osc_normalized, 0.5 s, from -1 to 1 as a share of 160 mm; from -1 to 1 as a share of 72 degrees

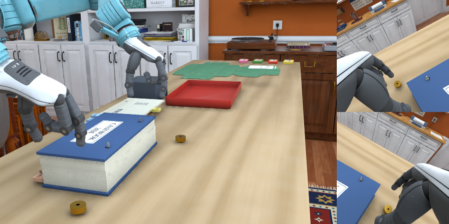R 528 -168 119, -1 31 -95, 100 1 0, 42, tips 15 8 125, 15 86 126, 6 43 74. L 553 156 121, 2 -30 -95, -100 -2 -1, 43, tips 15 -7 125, 15 -88 125, 6 -43 75. Base. Camera 865 -625 309, -30 91 -27, 95 31 -2

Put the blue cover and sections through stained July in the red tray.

[-0.113, 0.084, -0.142, 0.122, -0.002, -0.003, 0.14, 0.000, -0.077, 0.005, 0.000, 0.044, 0.001, 0.001, 0.000, 0.012, -0.276, -0.047, -0.137, -0.125, 0.002, -0.003, 0.12, 0.002, 0.022, 0.000, 0.001, 0.004, 0.001, -0.001, 0.000, -0.007, 0.000, 0.000, 0.000]
